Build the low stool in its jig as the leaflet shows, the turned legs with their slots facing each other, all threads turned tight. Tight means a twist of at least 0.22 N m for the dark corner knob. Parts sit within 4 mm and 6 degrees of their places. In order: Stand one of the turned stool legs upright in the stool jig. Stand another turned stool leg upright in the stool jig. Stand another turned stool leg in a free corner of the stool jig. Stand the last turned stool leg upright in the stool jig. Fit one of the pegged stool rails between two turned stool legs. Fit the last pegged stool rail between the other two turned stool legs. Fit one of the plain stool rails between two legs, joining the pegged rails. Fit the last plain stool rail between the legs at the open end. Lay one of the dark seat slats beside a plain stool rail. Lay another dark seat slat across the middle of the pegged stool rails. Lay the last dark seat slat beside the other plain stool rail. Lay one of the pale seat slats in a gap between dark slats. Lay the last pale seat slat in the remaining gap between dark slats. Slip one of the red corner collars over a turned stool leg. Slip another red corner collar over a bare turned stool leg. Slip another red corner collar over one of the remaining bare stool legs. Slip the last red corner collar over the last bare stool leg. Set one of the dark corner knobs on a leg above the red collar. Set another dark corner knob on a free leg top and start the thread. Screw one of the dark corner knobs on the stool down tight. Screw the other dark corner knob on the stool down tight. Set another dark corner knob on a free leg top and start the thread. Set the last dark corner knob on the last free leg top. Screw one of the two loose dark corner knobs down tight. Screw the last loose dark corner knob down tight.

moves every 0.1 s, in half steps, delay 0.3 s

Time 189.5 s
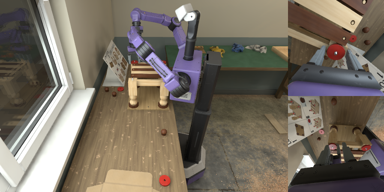C537 R486640614501595467597506521040e564612651 L481667585500600499403500475066e503608504

L502458489
L499476490
hold
L499496497
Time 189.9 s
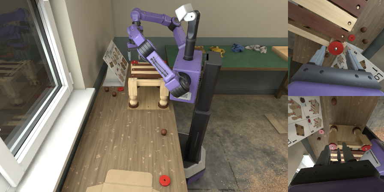C537 R486640614501595467597506521040e564611651 L482659584500600500403500476066e505606504

hold
hold
R500496500 L500496500
R500486500e502486501 L500488500e495492501
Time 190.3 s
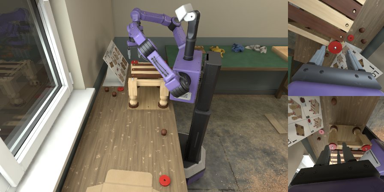C537 R486640614501595467597506521040e564611651 L482656583500600500403500476066e506605503

R500472500e502472501 L500474500e495476501
R501456498e502456501 L501456498e496460500
R501442498e499448497 L501442498e502450501
R501438498e499446497 L501438498e503448502
R500442500e499446497 L500442500e502448504
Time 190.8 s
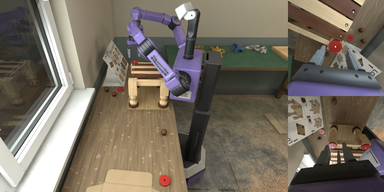C537 R486637614501595467597506521040e564610651 L481653583500600499403500475066e505604503

R500446500e500448500 L500446500e501448503
R500448500e502448501 L500448500e499448502
R500448500e502448501 L500448500e499448502
R500448500e502448501 L501448498e499448502
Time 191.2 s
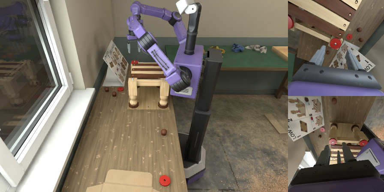C537 R486627614501595468597506521040e563601650 L482643583500600499403500475066e506595503

R500450500e502448501 L501448498e499448502
R500448500e500448500 L500448500e499448502
R500448500e500448500 L500446500e501448503
R500448500e500450500 L500448500e501450503
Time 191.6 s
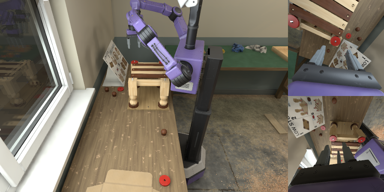C537 R486618614501595467597506521040e563592650 L482634583500600499403500476066e505586503

R501450498e502452501 L500452500e499450502
R501458498e501454505 L500460500e496452500
R500472500e503464507 L501474498e496462500
R500488500 Le496478500
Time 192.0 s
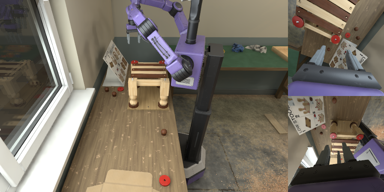C537 R486609614501595467597506521040e563583650 L482625583500600499403500475066e506577503

L500496500
hold
hold
hold
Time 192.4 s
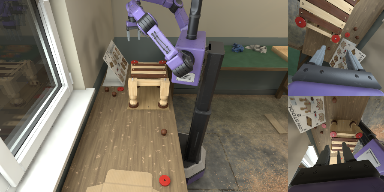C537 R486605614501595468597506522040e564577651 L482621583500600499403500475066e505571503

hold
B499500506
B498500516
B498500529
R499498495 L499498495 B497500540
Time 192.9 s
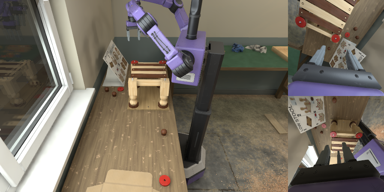C537 R486605614501595467597506522040e564577651 L482621583500600500403500475066e505571503

B495500549
B494500558
R500498496 L502498497 B494500566
B493500572
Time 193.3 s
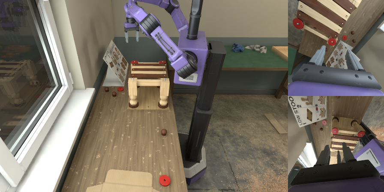C537 R480605604504595468595506530040e556577649 L479621573500600499406500467066e508571497

L499500497 B492499576
B492499580
L501500498500498500500 B493499581
B493499579
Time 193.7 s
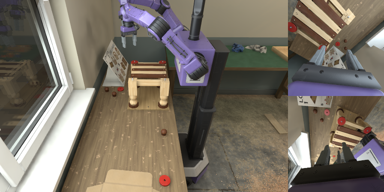C537 R471605581511595469587506549040e537576640 L476621550500600499414500449066e519571482

B492499576
B492500572
B493500566
B495500558
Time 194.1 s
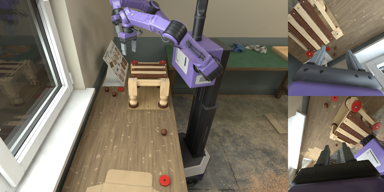C537 R466605551518595473573506568040e516576625 L478621522500600500429500429066e536571467

B495500550
B496500539
R498500503 B497500528
R500500504 L500498504498502499500 B498500516
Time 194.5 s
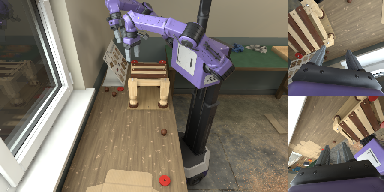C537 R468605528522595476559506581040e502576609 L485621502500600500444500417066e553571458

R499500506
L500500504
L498500503500500500500
R500500500
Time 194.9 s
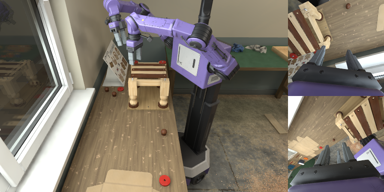C537 R469605519524595478553506585040e497576600 L488621494501600500450500413066e562571455

L501500498
hold
hold
hold
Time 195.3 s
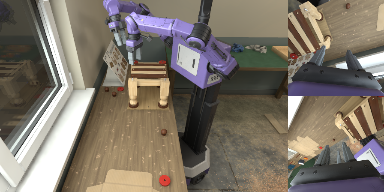C537 R469605520524595478553506585040e497577601 L488621495501600499450500414066e562571456

hold
hold
hold
R498516508502504501500 L506502487500506500500
